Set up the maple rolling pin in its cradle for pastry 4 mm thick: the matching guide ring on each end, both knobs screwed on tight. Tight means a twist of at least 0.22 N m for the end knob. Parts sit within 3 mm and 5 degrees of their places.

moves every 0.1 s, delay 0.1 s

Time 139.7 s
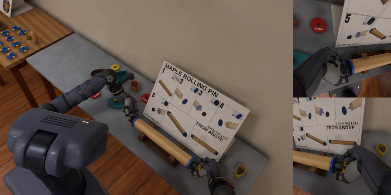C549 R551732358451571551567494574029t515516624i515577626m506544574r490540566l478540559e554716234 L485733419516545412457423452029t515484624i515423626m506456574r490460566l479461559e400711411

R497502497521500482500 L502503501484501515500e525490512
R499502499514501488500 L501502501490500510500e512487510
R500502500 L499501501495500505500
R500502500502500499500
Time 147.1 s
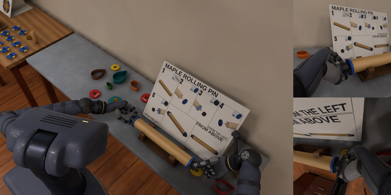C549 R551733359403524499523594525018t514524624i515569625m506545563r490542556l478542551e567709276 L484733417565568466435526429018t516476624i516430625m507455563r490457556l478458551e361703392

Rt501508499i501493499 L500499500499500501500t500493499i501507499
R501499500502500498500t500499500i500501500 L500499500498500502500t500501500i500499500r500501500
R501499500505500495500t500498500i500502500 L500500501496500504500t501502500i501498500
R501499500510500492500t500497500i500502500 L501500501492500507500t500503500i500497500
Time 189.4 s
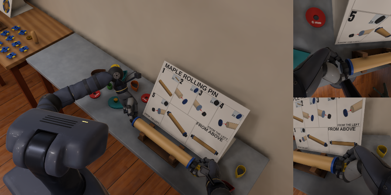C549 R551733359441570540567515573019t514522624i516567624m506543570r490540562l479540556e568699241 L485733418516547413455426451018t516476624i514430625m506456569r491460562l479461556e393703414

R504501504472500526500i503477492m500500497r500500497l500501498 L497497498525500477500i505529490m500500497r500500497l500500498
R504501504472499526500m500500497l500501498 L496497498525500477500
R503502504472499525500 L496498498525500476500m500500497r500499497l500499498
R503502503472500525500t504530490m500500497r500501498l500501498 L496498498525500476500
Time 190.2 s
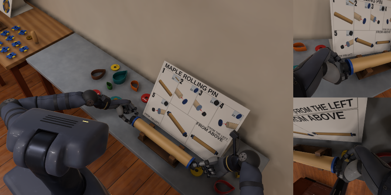C549 R551733359403526499525593527018t514523624i515569625m506544564r490541557l478542552e573701273 L485732417556571457432510427017t516475624i514429626m506456563r490459557l479459552e363694400

R501500501494500505500 L498499499505499494500i506531489r500499499l500499499
Rm500501499r499501499 L499499500502499498500
hold
Li497530489r500498499
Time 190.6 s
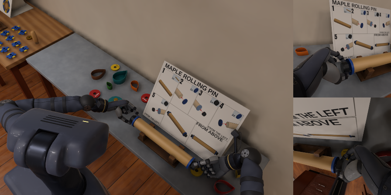C549 R551734359402521498520595522019t514524624i515569625m506545563r490542556l478542551e573701276 L484732418561570462434518427018t517476624i525431626m506455563r490458556l478458551e362694399

hold
Rt504521494i503481494 Lt500478494i494523492r500499500
R501499501501500500500t501507499i501493499 L500500499499502501500t500492498i498508498r500501500
R501499501502500499500t500499500i500501500 L500500499498501502500t501501500i502500500
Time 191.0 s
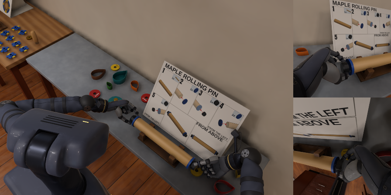C549 R551733359402521498520595522019t515523624i516570625m506545562r490542556l478542551e573701276 L485732417561570461434517427019t516476624i520430626m506455563r490457556l478458551e362694399

R501498501505501496500t500498500i500502500 L500500500495501505500t501502500i505499500r500501500
R500498501509501492500t500497500i500503500 L501500501491501508500t501503500i503498500
R500497499516500486500t500496500i500503500e503495476 L502500502485500514500t501504500i503497500
R499497498522500480500t501494500i500505500m500499505r500500503l501498503 L503501503479500519500t500506500i499493500m500501505r500501502l500502504
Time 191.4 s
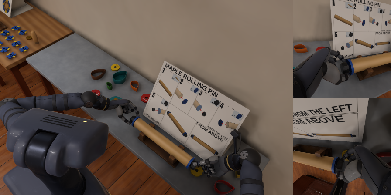C549 R551733360406533502532588535024t514520624i515573625m506545562r490542556l478542551e573700270 L484732417552571452432499426023t517479624i525428626m506455563r490458556l478458551e365694402

R498497497525500477500t501496500i500503500m500498507r500499504l500499503 L504501504476500523500t499505500i495491500m500502507r500501506l500501503
R498497497526500476500t501498500i500502500m500499508r500498507l500499504 L504501503475500524500t499502500i492493500m500502508l501502506
R498497497527501476500m500500506l500499502 L503501503474500524500t499500500i493500500m500500506r500501503l500500503
R497498497527501476500m500500505r500500504l501498504 L502502503474500525500i496503500m500499504r500500502l500500503
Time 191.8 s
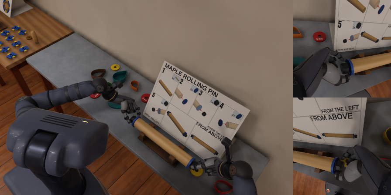C549 R551733359423561521558552563029t515516624i515576625m506544571r490540563l478541555e572699253 L485733418529561426441450436030t516484625i518419626m506458571r490459562l479460556e381700410

R497498496527500476500r500500502 L502503503474501525500t499500500i497504499m500499503r500500502l500500502
R497499496527500476500r500500502l501499503 L503503502474501524500
R497499496526501477500r500500502 L502504502475500523500r500500502
R497499497525500478500 L501504501478500522500r500500502l500500501
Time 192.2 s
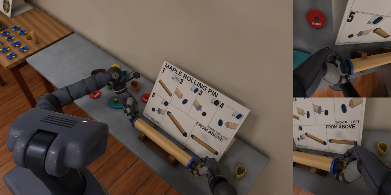C549 R551733359448571547568501574029t515516624i515576625m506543574r490540565l479539559e567699237 L486733418511534407466413464028t515483625i515423625m506457574r490459564l478460558e400703416

R497500498519500484500l500500501 L501503500483501517500
R498501498512500490500 L501502500489501510500r500500502l500501501e519497505
R500501499506501495500 L500501501495500505500l501501501
R500501500
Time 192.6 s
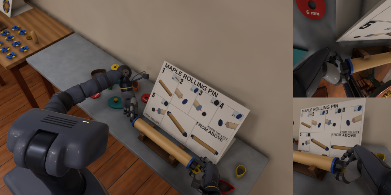C549 R550732358460568561565474571029t515516624i515576625m506543574r490541566l478539559e561705231 L486733418506518402483403481028t515483625i515423625m506457574r490460566l478461559e410703418

R500500500500500500500
hold
hold
hold
hold
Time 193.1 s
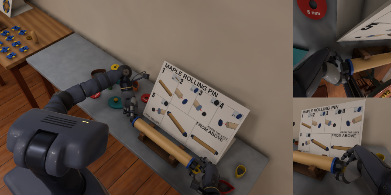C549 R550732358460568561565474571029t515516624i515576625m506543574r490541566l478539559e561705231 L486733418506518402483403481028t515483625i515423625m506457574r491460566l479461560e410702418

Rt500509500i500492500 L500501499t500491500i500508500
R500500500499500501500t500512500i500489500 L500501499501500499500t500488500i500511500
R500500500498500501500t500512500i500489500 L500500500502500498500t500491500i500509500
R501499501498500502500t500504499i500497499r500500499 L500500500502500498500t500493498i501507498m500500499r500500499l500500499
R501500501496500504500t501514496i502488496m500500497r500500497l501501498 L500500500504500496500t502483495i503517495m500500497r500500497l500500497
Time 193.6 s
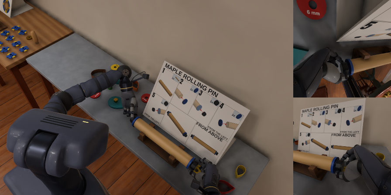C549 R550732358459569560565476572020t515522625i515570626m506543574r490541566l478539559e561704232 L486733418506520402481404479019t515477625i515429626m506457574r491460566l479461560e409703418

R501500502492500508500t503525492i503478492 L500499500508500493500t502473491i504527491
R503500503484501514500t503527491i503477492m500500497r500500497l501501497 L499497500515500486500t502473491m500500497r499500497l501500497
R504500503478501519500t503530491i503475492m500500497r500500497l501500498 L498496499521500481500t502472491i504527491m500500497r499500497l501499497
R504500503475500523500m500500497l500500498 L498496499524500478500m500500497
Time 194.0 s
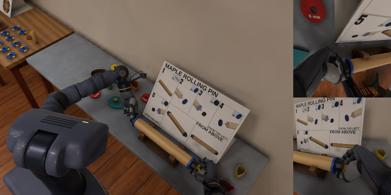C549 R550733359448571548568500573019t515522624i515568624m506543571r490541563l479540557e568699238 L486733418510535407467413464017t516475624i515430625m506457571r490460563l479461556e398702416

R504501504473499524500m500500497r500500497l500500498 L498496499525500476500m500500497r500500497l500500498
R504502504473499525500m500500497l500500498 L497496498526500476500t501473491m500500497r500499497l500500498
R504502503473500525500 L497496498526500476500
R503502503473500525500m500500497r500501497l500501498 L497497498526500475500m500500497r500499497l500499498
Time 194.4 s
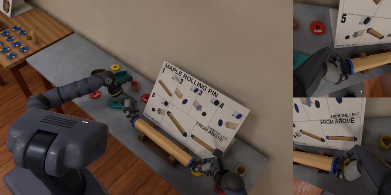C549 R551733359424561522558550564019t514522624i515568625m507544567r490540560l479540554e573698253 L485733417527561425442448437017t516475624i516430625m506457567r490459559l479460554e379699410

R503503503473500524500 L497498497526500475500
R502503503473499523500 L496498497525500476500e465477484
R502503502475499522500m500501498r500501498l500501498 L496498497523500478500m500499498r500499499l500499499
R501502502482500517500 L497498497517500483500
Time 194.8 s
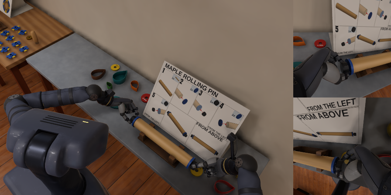C549 R551733359406535502533587536018t514523624i514569625m507544565r490541558l478541553e574700271 L485732417550571451432497427017t516475624i516430625m506457564r490459557l478459552e365690403

R501501501488500510500 L498499498511500489500
R501500500494500505500 L499499498505500495500m500499499r500499499
hold
Rt504527491i505473490r500501499
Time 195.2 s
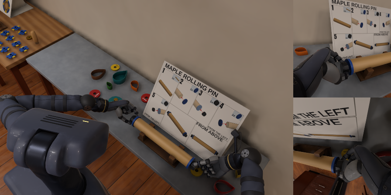C549 R551733359402521498520595522019t514524624i514569625m507545563r490542556l478542551e573700276 L485732417560570461433517427018t516475624i516430625m506455563r490458556l478459551e362690401

hold
Rt503521494i503480494r500501500 Lt501480494i502522493
Rt500507499i500493499r500500501 Lt500493499i500508499
Rt499499500i499501500 Lt500501500i500499500
Rt500498500i500502500r500499500 Lt500502500i501498500
Rt500497500i500503500 Lt500503500i501497500
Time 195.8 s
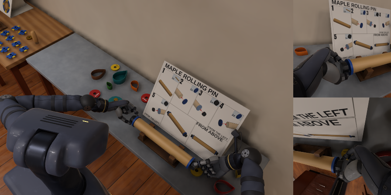C549 R551733359402521498520595522022t514522624i514572626m507545563r490542556l478542551e573700276 L484732417560570461433517427021t515477624i515427625m506455562r490457556l478459551e362690401

Rt500496500i500503500 Lt500504500i501497500
Rt500494500i500505500m500499505r500499502l500499504 Lt500506500i500495500m500501505r500500503l500501501
Rt501496500m500500506r500499506l500499503 Li500497500m500502507r500501504l501502505
Rt501498500i501502500m500501507r500499506l501498506 Li500499500m500501508r500502507l500501504
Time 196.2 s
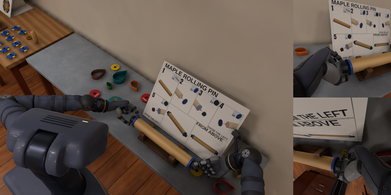C549 R551733359402521498520595522029t514517624i514577626m507544567r490541558l478541554e573700276 L484732417560570461433517427028t515482624i515423625m506456566r490458558l478460553e362689402

Rm500500506l500499503 Li500501500m500500507l500501503
Rm500499505l500500503 Lm500500505r500500503l500500502
Rr500500502l500500502 Lr500500502
Lr500500502l501500502
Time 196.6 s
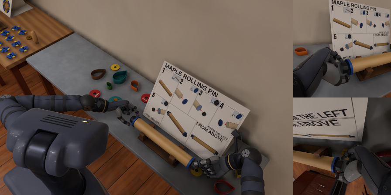C549 R551733359402521498520595522029t515516624i515577626m507543574r490541564l478540558e573700276 L484732417560570461433517427029t515483624i515423625m506457574r490459564l478460557e362689402

Rr500500502
Rr500500502l501500501 Lr500500502l500500502
Lr500501501
Le500510495
L500500501l500500501e500522488
L500500500500500499500e501530483
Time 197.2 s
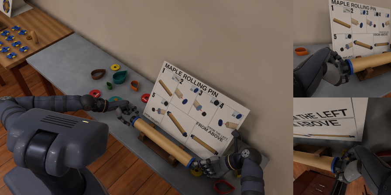C549 R551733359402521498520595522029t515516624i515577626m507543574r490541566l479540559e573700276 L484732417560570461433517428029t515483624i515423625m506457574r490460566l478460559e362694399

L500500500e503534480
Le506537478
Le509537477
Le513538475
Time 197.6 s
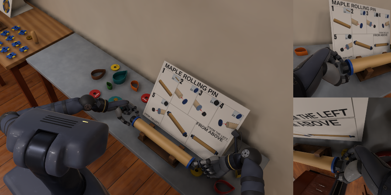C549 R551733359402521498520595522029t515516624i515577626m507543574r490541566l479540559e573700276 L484732417560569461433517428029t515483624i515423625m506457574r490460566l478460559e364709390

Le517537475
Le520536475
Le524535475
Le524529478
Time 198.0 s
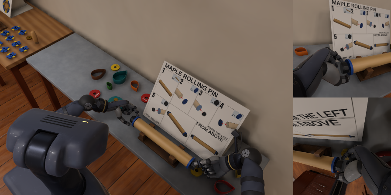C549 R551733359402521498520595522029t515516624i515577626m507543574r490541566l479540559e573700276 L484732417561569461433517428029t515483624i515423625m506457574r490460566l478460559e372725379

Le515516487
hold
hold
R499499500504500497500 L500500501497500504500
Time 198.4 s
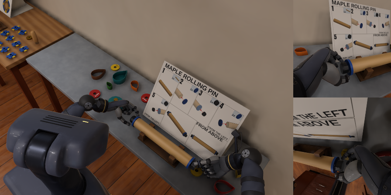C549 R551733359402521498520595522029t515516624i515577626m507543574r490541566l479540559e573700276 L484732417560569461433517428029t515483624i515423625m506457574r490460566l478460559e376729375

R500498500508500492500 L501500501493500507500
R500498499515500485500e504494477 L502499502488500512500
R499497498522500480500 L503500502482500517500
R498496498526500477500 L503500503479499520500
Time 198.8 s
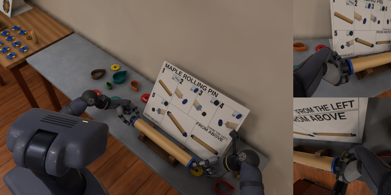C549 R551733359409540504538582542029t515516624i515577626m507543574r490541566l479540559e574698266 L485732417548571448432492427029t515483624i515423625m506457574r490460566l478460559e380725386

R498496498527501476500 L503500504478499520500
R498497497527500475500 L503501504478500520500
R498498496527500475500 L503502503478500521500
R497498496527501476500 L503502503478500521500
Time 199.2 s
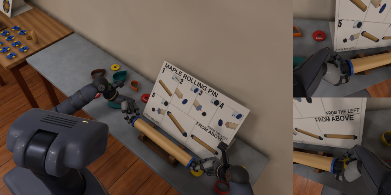C549 R551733359429565526562540567029t515516624i515577626m507543574r490541566l479540559e572697249 L485733418528561426442449436028t515483624i515423625m506457574r490460566l478460559e391719401

R497498496527501476500 L503502503478500521500
R497499497527500477500 L503503502479501520500
R497500497525499478500 L502503502480501518500e524483520
R497501497519500483500 L501503501485500514500e512480518
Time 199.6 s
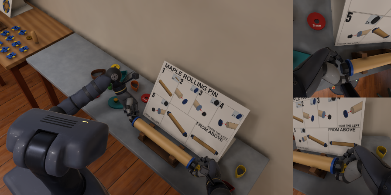C549 R551732359453571553567489574029t515516624i515577626m507543574r490541566l479540559e566699235 L486733418512540409462417459029t515483624i515423625m506457574r490460566l478460559e404714410

R497501498512500490500 L500502502491499509500e505484513
R499501500506500495500 L500501501496500504500
hold
R501501500500501500500 L500500499500500500500
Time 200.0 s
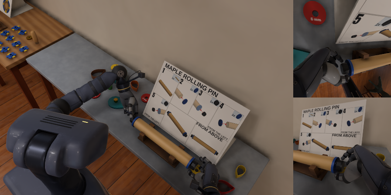C549 R550733358460568561565474572029t515516624i515577626m507543574r490541566l479540559e562703232 L486733418509533406469411466029t515483624i515423625m506457574r490460566l478460559e406710413

L500500499
R500500500
hold
hold
hold
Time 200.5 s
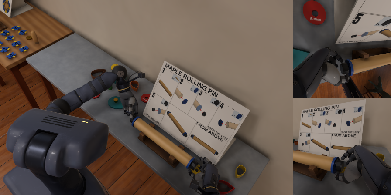C549 R550733358460568561565474571029t515516624i515577626m507543574r490541566l479540559e561704231 L486733418510533406469411466029t515483624i515423625m506457574r490460566l478460559e406710413

R501500501
hold
R500500500
hold
hold
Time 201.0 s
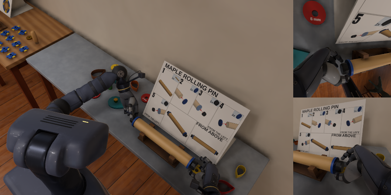C549 R550733359460568561565474571029t515516624i515577626m507543574r490541566l479540559e561704232 L486733418510533406469411466029t515483624i515423625m506457574r490460566l478460559e406710413

R500500500500500501500t500509500i500491500 L500500500501500499500t500492500i500508500
R500500500499500501500t500512500i500488500 Lt500488500i500512500
R500499500498500501500t500512500i500489500 L499499500501500499500t500488500
R500499500498500502500t501505499i501496499 L499499500502500498500t500496499i500503499
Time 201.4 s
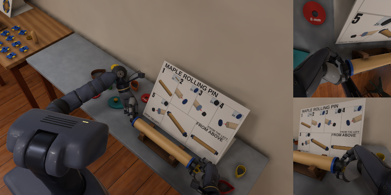C549 R550733358460569560566476572021t514521625i515570626m507543574r490541566l479540559e562703232 L486733418510534406468412465020t515479625i515430626m506457574r490460566l478460559e405710413

R501499501496500504500t502515495i502486495m500500497r500500498l500500498 L500499499505500495500t501486496i502514495m500500497r500500498l501500498
R501500501492500508500t504526492i504476491r500500497 L499499499509500492500t502476492i504524491r500500497
R502499502485500514500t503528491i503476491m500500497l500500497 L498498499516500485500t502474492i504525491m500500497l501500497
R504499503478500519500t504530491i504475491m500500497r499500497 L498497498523500479500t501472492i503527491m500500497r500500497
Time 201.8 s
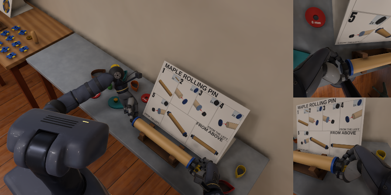C549 R550733359451570551568494573019t514522624i516568625m507543571r491541563l479540557e566699236 L486733418515545412457423453019t516477624i517431625m506456571r490460563l479460557e398710411

R504499503475500522500m500500497r499500497l501501498 L497496497526500476500m500500497r500500497l501500498
R504500503473500524500i503476492m500500497l501501498 L496497497527500475500m500500497r500500497l500500498
R503500504473499525500m500500497r500501497l501501498 L496498496528500474500m500500497r500500497l500500498
R503500504473499525500t505531490m500500497l500500498 L496499496529500474500
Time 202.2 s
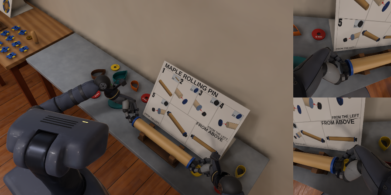C549 R550733359427563525561544566019t513522624i516567625m507543567r490541560l479541554e573696249 L485732417536567435436468430018t516477624i514431625m507456567r491460560l479460555e379711402

R503501503473499525500 L496500496528500474500m500500497r500499497l500499498
R504503503473500525500t506530490m500500497r500501497l500500498 L496501495528500474500
R503503503473500524500 L496501495527500474500e477517453
R503503503475500522500 L496502496525500476500i505528490m500499498r499499499l500499498e483513459
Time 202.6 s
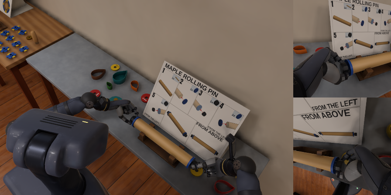C549 R550733359408538504537584540019t513521624i515567625m507543564r490542557l479541552e574698266 L485732417563569465434524429018t515476624i514430625m507456564r491459558l479459553e366716384

R502503502481500517500m500502499r500501499l500501499 L497502498519500482500e489507473
R502502502488500511500 L498502499512499488500
R502501502494500505500 L499501500506499494500t501474492r500499499
hold
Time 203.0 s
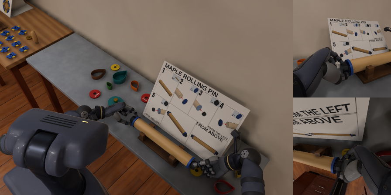C549 R550733359402522498521595523020t513521624i515567625m507545563r490543556l478542551e574698275 L484733416576562479441550436018t516476624i515430625m507455563r490459557l478459551e363718376

R502501501
hold
Rt506523494i503482495 Lt500480494i503522493r500499500
R502501501500500500500t502508499i501494499 L500500500499501500500t500493499i501508499
R502501501501500499500t500499500i500501500 L500500501498501501500t500501500i500499500r500501500
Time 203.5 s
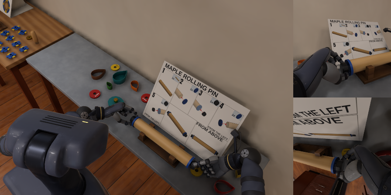C549 R550733359402522498521595523021t513521624i515567625m507545563r490543556l478542551e574698275 L484733416576561478441550436019t515476624i515430625m507455563r490458556l478459551e363719376

R502501501504500497500t500498500i500502500 L500500501495500505500t500502500i500498500r500501500
R501500500508500493500t500498500i500503500 L501499501491500508500t500503500i500497500
R500498499515500487500t500497500i500504500 L503499501484500514500t500504500i500496500
R499496499521500481500t501496500i500506500m500499505r500499502l501498502 L503499503478500521500t500505500i500495500m500501505r500501504l500500503
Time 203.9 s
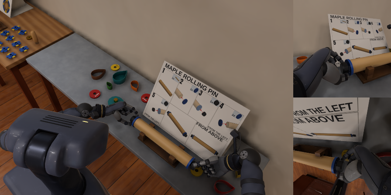C549 R551733360406533501531588535026t512518625i515571625m507545563r490543556l478542551e574698270 L485733416568567469436533431024t515480625i515426626m507455563r490459556l478459551e364715382

R499497498525501477500t502498500m500498507r500498506l501497503e501494461 L503499505475500525500m500502507l500501503
R498497497526501476500m500498507r500499505l500498505 L503500505473499526500i500499500m500501509r500501507l501502506
R497497497526500477500m499500506r500499503 L503500505472499526500m500500506l500501503
R497497497526500477500t501501500m499500505r500500502l500500502 L503501505472500526500m500499504r500500504l500500503
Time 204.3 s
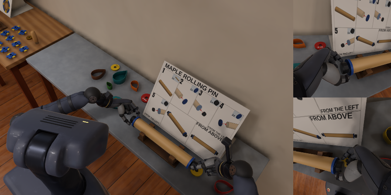C549 R551733359422560520557554562029t514516625i515577625m507543571r490541561l478539556e574696253 L485733417542569441434479428028t515483624i515423626m507457572r490460563l479460556e375710399

R497498496526501476500r500500502l501500502 L503502504472500525500l500500502
R497498496526501476500m500500502r500500502 L503502503473500525500r500500502
R497498496526500478500r500500502 L503503502474500525500m500500501
R497499497524500479500r500500502l500500502 L503503502476501523500l500500501
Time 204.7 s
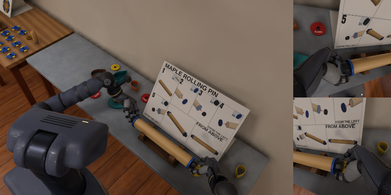C549 R551732359446571546568504574029t515517625i515577625m506543574r490541564l479539558e569696238 L486733418519550416452430447029t515483624i515423626m507456574r490460565l478460558e393709411

R497500498518500484500r500500502 L502502501482501517500
R498501498511500490500 L501502501489500511500
R499501499506500495500r500499501 L500501500495500505500l501501501
L500500500498500502500
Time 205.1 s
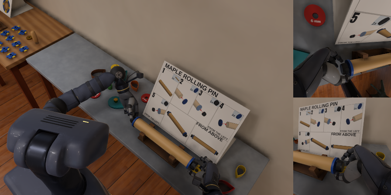C549 R550732358458569559566478572029t515517625i515577625m506544574r490541566l479539559e564700233 L486734418511536407466414463029t515483624i515423626m507456574r490460566l478461559e403708414

L500500500
hold
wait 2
R501500500499500501500t500509500i500492500 L500499500501501499500t500491500i500509500
R501501501t500512500i500488500 Lt499488500i500513500
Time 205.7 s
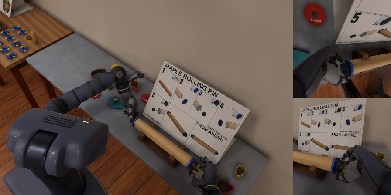C549 R550732358458569559566478572029t515517625i515577625m506544574r490540566l479539559e564700233 L486734418511536407467413463028t515483624i515423626m507456574r490460566l479461560e403708414

R501501500498500501500t500511500i500488500 L500499500502500498500t499492500i500509500
R501500500498500502500t501507498i501496499m500500499 Lt500491498i501507498m500500499r500500499l500500499
R501500501497500502500t502519494i503485495m500500497r500500498l500501498 L499500499503500497500t502479494i503520493m500500497r500500497l500500498
R501500501496500503500t503531488i505473489r500500497l501500497 L499499499505500496500t503467488i505532487l500500497
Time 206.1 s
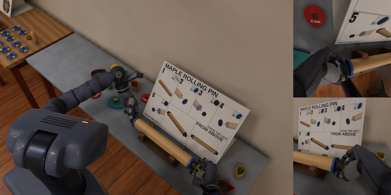C549 R550732358456569557566482573020t515522625i515570625m506544574r490540566l479539559e565699234 L486733418511538408464415461020t515478625i515430626m507456574r490460565l479461559e401709413

R501500501494500506500t503534488i504472489m500500497 L499498500508500493500t503467488i505531487m500500497r500500497l501500497
R501499501492500507500t504536487i504470488m500500497r500500497l501501498 L499498500510500490500t503465487i503534485m500500497r500500497
R501499502493500506500m500500497r500500497l500500498 L500497499509500491500i497534485m500500497r500500497l501499497
R501500501495500505500i505471489m500500497l500500498 L500498499506500494500t502465487m500500497r500500497
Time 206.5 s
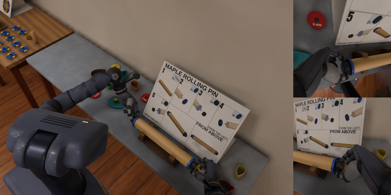C549 R550732359451571551567494574018t514522624i516567624m506544570r490540562l479540556e568697236 L485733418516548414456425451018t517476624i519431625m507456570r491460562l479461556e395709411

Rt505537486m500500497r500500497l500500498
Lm500500497r500499497l500500498
Rm500500497r500501497l500501498 L499500501500500499500
hold
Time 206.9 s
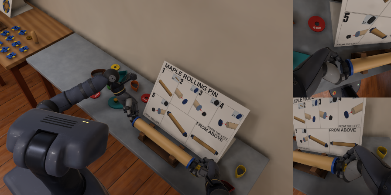C549 R550732359448570549567499574018t514523624i515568624m506544566r491540559l479540554e568696237 L486733418518550415453429448018t515476624i516431625m507456566r491460558l479460553e394709411

Lt505465487i505534486m500499497r499499499l500499499
Rt506536487m500501498r499501499l500501499
R501499501498500502500 L500499501502500498500
R501499501496500504500 L499499500505500496500r500499499l500499499
